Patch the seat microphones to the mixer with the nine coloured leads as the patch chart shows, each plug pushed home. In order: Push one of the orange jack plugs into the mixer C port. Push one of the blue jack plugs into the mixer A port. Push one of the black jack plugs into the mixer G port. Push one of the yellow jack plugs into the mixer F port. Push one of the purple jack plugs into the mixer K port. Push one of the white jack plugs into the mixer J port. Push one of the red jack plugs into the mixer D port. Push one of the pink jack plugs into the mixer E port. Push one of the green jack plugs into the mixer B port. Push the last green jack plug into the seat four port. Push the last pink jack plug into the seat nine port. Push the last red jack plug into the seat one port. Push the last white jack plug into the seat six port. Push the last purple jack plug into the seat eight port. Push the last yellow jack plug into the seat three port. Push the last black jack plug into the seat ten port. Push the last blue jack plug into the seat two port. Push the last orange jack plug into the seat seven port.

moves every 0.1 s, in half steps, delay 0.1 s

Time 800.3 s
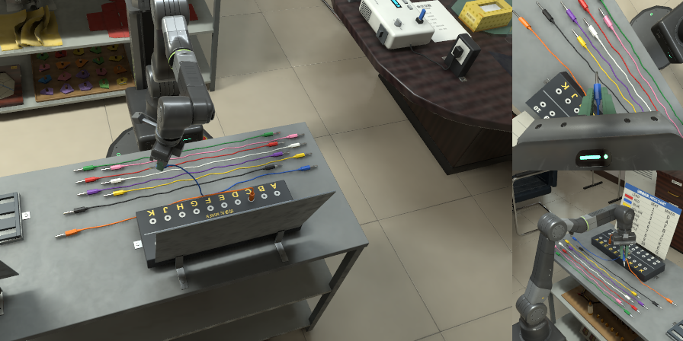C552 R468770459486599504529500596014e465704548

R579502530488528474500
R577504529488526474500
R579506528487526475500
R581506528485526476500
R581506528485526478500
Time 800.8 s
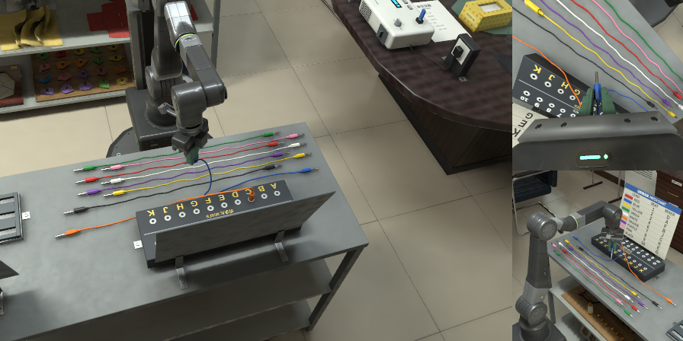C552 R490772466509599494552501585014e465700559

R579508524485526478500
R579508522483526478500
R579506522480526480500
R580506521480526480500
R581508517479526482500
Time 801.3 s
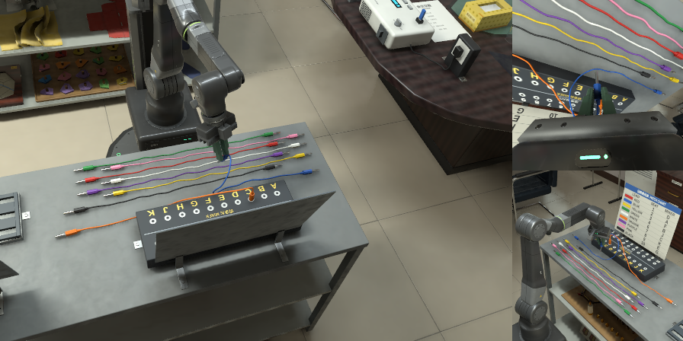C552 R512774472524594475571501570014e463698570

R580508513479526482500
R580508513477526483500
R580508509475526486500
R581508500476526488500
R579510488476526488500
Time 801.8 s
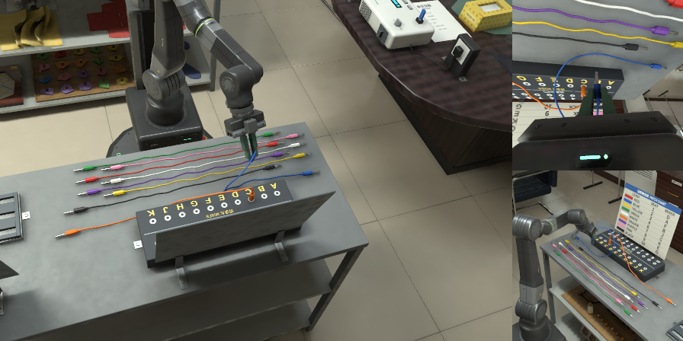C552 R534776476528582450587501550014e465698574

R566512465476524488500
R549514443479520491500
R531514435487512494500
R520512439
R514508450
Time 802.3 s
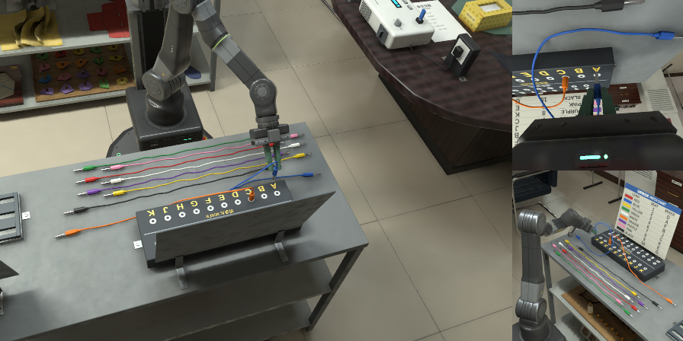C552 R550780465523569432595501532014e479701565

R508506465
R504502482
hold
hold
hold
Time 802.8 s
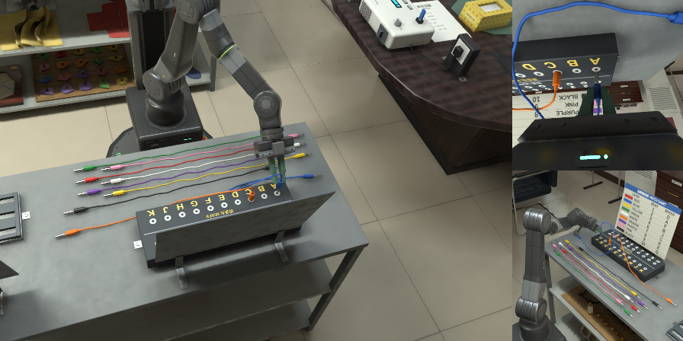C552 R552781457523569431595501532014e483704559

hold
hold
R496498501
hold
hold
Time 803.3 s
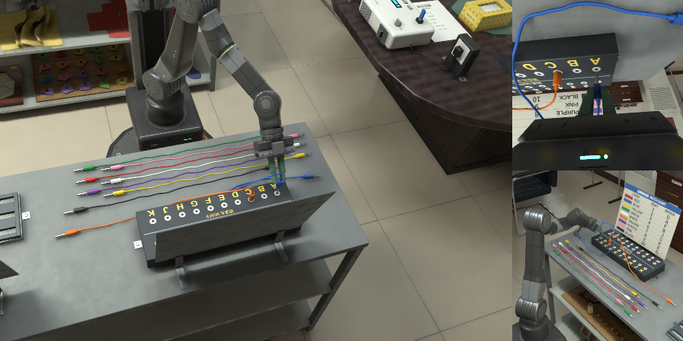C552 R552781457523569431595501532014e483704559

hold
R498502501
R498504501502500499500
R498506501
R498508501
R499516503
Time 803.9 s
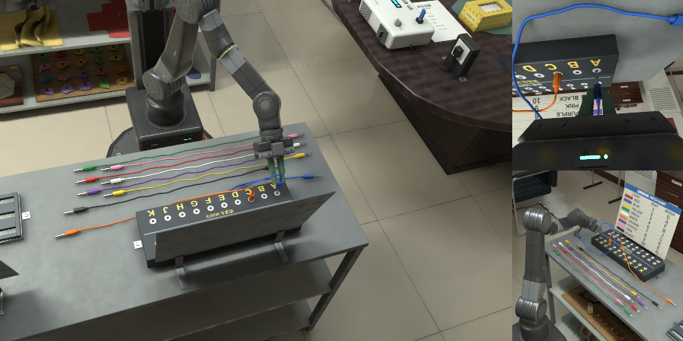C552 R552782457523569432595500532014e483704559

R499522503
R498528501
R498532501
R498538501
R498538501
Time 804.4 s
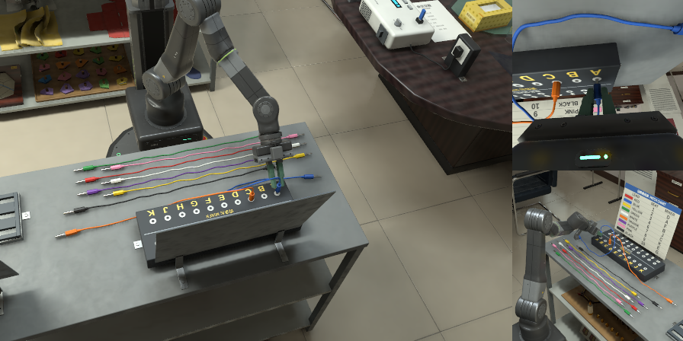C552 R552788457523569431595500532014e485705557

R498534501
R498516501
R498504501
R498494501
R498492501
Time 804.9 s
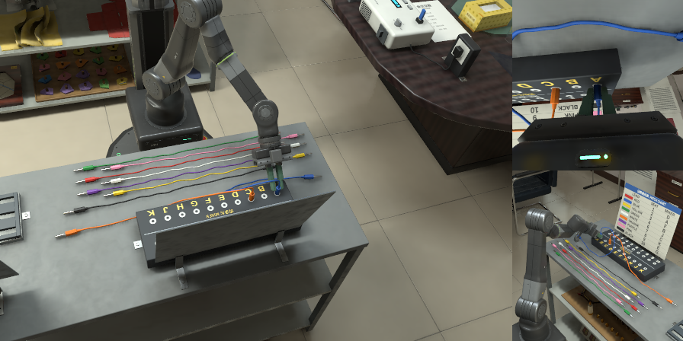C552 R552791457523568431595500532014e486705556

hold
hold
R496492501499500498510
R496492501499500498509
hold
